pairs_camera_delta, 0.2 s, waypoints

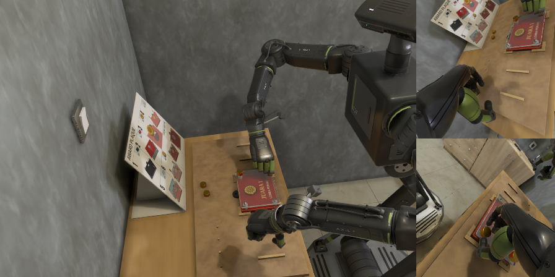R 212 118 1399, 10 80 59, 20 57 -80, 16, tips 17 25 107, 17 69 108, 7 43 74, -10 41 66, -22 39 59. L 160 274 1053, 11 79 61, 72 35 -59, 21, tips 17 -21 107, 17 -72 108, 6 -44 74, -10 -40 67, -22 -39 60. Base. Camera 992, -11 -80 -59

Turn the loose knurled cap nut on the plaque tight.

R: position x=-2 y=+0 z=+1 rotation rx=-0.1 ry=-0.8 rz=-0.6 grip=+1 thumb thumb_x=+0 thumb_y=+0 thumb_z=+0 index index_x=+0 index_y=+0 index_z=+0 middle middle_x=+0 middle_y=+0 middle_z=+0 ring ring_x=+0 ring_y=-1 ring_z=+0 little little_x=+0 little_y=+0 little_z=+0 | L: position x=+0 y=+0 z=+0 grip=+1 thumb thumb_x=+1 thumb_y=+0 thumb_z=+0 middle middle_x=+0 middle_y=+0 middle_z=+0 ring ring_x=+0 ring_y=+0 ring_z=+0 little little_x=+0 little_y=+0 little_z=+0 | base forward=+0 left=+0 turn_left=+0.0
